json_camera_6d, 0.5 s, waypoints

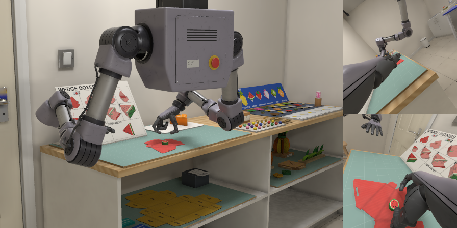R -28 95 2089, -2 100 -9, -100 -2 -7, 26, tips 16 18 108, 23 75 110, 5 43 74, -11 40 66, -27 38 59. L -301 127 1752, 27 89 36, -75 43 -51, 29, tips 56 -104 74, 30 -143 97, 5 -153 102, -20 -145 98, -44 -122 85. Base. Camera 1297, 0 -99 -17
{"right": {"position": [-0.028, 0.095, 2.089], "rotation": [0.071, -0.091, -0.993, -0.997, -0.023, -0.069], "gripper": 0.026, "thumb": [0.016, 0.018, 0.108], "index": [0.023, 0.075, 0.110], "middle": [0.005, 0.043, 0.074], "ring": [-0.011, 0.040, 0.066], "little": [-0.027, 0.038, 0.059]}, "left": {"position": [-0.301, 0.127, 1.752], "rotation": [0.609, 0.134, -0.782, -0.746, 0.431, -0.508], "gripper": 0.029, "thumb": [0.056, -0.104, 0.074], "index": [0.030, -0.143, 0.097], "middle": [0.005, -0.153, 0.102], "ring": [-0.020, -0.145, 0.098], "little": [-0.044, -0.122, 0.085]}, "base": [0.000, 0.000, 0.000]}

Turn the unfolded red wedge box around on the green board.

{"right": {"position": [-0.018, 0.090, 2.098], "rotation": [-0.252, 0.031, -0.967, -0.968, -0.008, 0.251], "gripper": 0.026, "thumb": [0.016, 0.018, 0.108], "index": [0.024, 0.075, 0.110], "middle": [0.005, 0.043, 0.074], "ring": [-0.011, 0.040, 0.066], "little": [-0.027, 0.038, 0.059]}, "left": {"position": [-0.301, 0.128, 1.751], "rotation": [0.611, 0.134, -0.780, -0.745, 0.432, -0.509], "gripper": 0.030, "thumb": [0.056, -0.104, 0.074], "index": [0.030, -0.143, 0.097], "middle": [0.005, -0.154, 0.102], "ring": [-0.020, -0.144, 0.098], "little": [-0.044, -0.122, 0.085]}, "base": [0.000, 0.000, 0.000]}
